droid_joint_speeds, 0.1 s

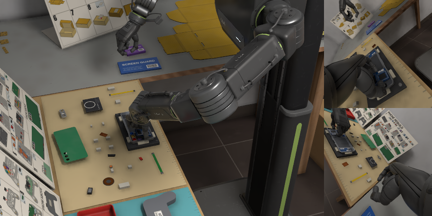R joints 95 86 -123 136 41 -41 48, 389 -268 128, 0 0 -100, 93 36 0, 7, tips 15 25 91, 15 54 91, 6 36 62, -8 34 55, -18 33 50. L joints 79 34 -117 97 103 -29 -39, 429 48 24, -5 4 -100, -2 100 4, 16, tips 14 -19 91, 14 -59 92, 5 -37 56, -8 -35 50, -18 -34 45. Torso joints 817. Base. Camera 749 1248 1084, -24 -75 -61, -95 31 0

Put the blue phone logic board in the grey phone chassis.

[0.00, 0.00, 0.00, 0.00, 0.00, 0.00, 0.00, 0.91, 0.000, 0.000, 0.000, 0.000, 0.000, 0.000, 0.000, 0.000, 0.000, 0.000, 0.000, 0.000, 0.000, 0.000, 0.000, -0.24, -0.01, 0.30, -0.31, 0.53, -0.34, -0.40, 0.98, 0.000, 0.000, 0.000, 0.000, 0.000, 0.000, 0.000, 0.000, 0.000, 0.000, 0.000, 0.000, 0.000, 0.000, 0.000, 0.000, 0.000, 0.000, 0.00]
